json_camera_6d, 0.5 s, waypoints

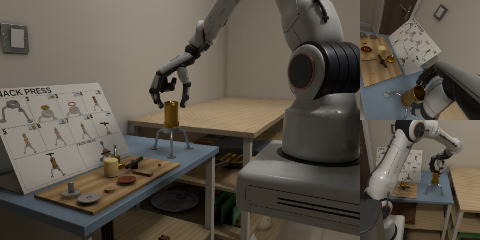R -31 -65 1178, 1 98 19, -100 2 -5, 60, tips 21 26 177, 34 107 178, 9 107 178, -14 57 94, -30 56 84. Base. Camera 324, 0 -99 -17
{"arm": {"position": [-0.031, -0.065, 1.178], "rotation": [0.049, 0.188, -0.981, -0.999, 0.017, -0.046], "gripper": 0.060, "thumb": [0.021, 0.026, 0.177], "index": [0.034, 0.107, 0.178], "middle": [0.009, 0.107, 0.178], "ring": [-0.014, 0.057, 0.094], "little": [-0.030, 0.056, 0.084]}, "base": [0.000, 0.000, 0.000]}

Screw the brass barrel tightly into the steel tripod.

{"arm": {"position": [-0.030, -0.063, 1.178], "rotation": [0.781, 0.105, -0.616, -0.625, 0.137, -0.768], "gripper": 0.059, "thumb": [0.021, 0.025, 0.177], "index": [0.034, 0.107, 0.178], "middle": [0.009, 0.107, 0.178], "ring": [-0.014, 0.057, 0.094], "little": [-0.030, 0.056, 0.084]}, "base": [0.000, 0.000, 0.000]}
